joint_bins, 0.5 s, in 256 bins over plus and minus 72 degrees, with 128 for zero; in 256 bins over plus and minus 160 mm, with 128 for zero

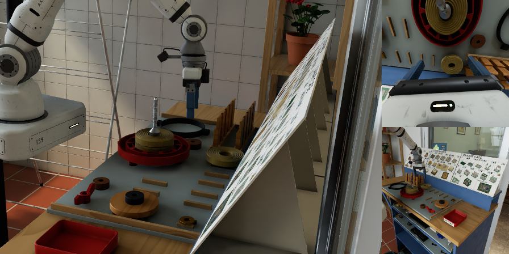R joints -20 25 107 -5 46 4, 549 158 176, 7 -5 -100, -33 94 -7, 110. Torso joints 549. Base. Camera 1110 -1098 604, -39 86 -33, 90 43 6

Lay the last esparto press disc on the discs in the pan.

131 142 111 133 133 210 255 128 128 128 128
